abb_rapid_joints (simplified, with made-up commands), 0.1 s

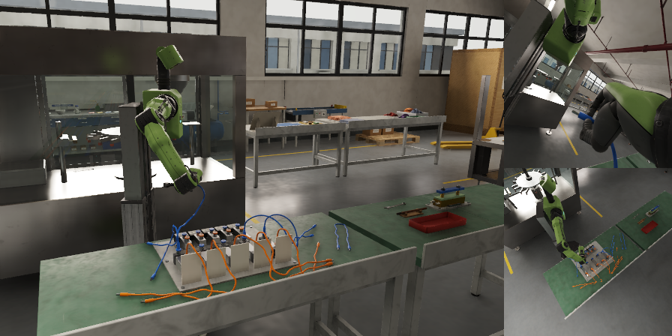R joints -56 92 75 94 40, 243 -403 1129, -1 68 -73, 14 72 68, 0, tips 19 36 105, 19 56 107, 7 45 63, -10 42 56. Torso joints 894. Base. Camera 493 -2087 1629, 0 97 -24, 100 0 1
MoveAbsJ [-56.4,92.0,74.6,94.4,40.2], v10, fine, tool0;
g_MoveTo 0.0;
Set_thumb [19.1,36.1,105.3];
Set_index [18.6,56.3,107.5];
Set_middle [6.5,44.6,63.1];
Set_ring [-9.8,42.3,56.0];
Set_torso [894.2];
Set_base [0.0,0.0,0.0];

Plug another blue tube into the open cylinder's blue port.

MoveAbsJ [-55.3,94.3,75.5,95.7,38.0], v150, fine, tool0;
Set_thumb [19.7,48.3,98.6];
Set_index [21.6,43.3,99.5];
Set_middle [6.5,44.6,63.0];
Set_ring [-9.8,43.3,56.0];
Set_base [-0.1,0.0,0.0];
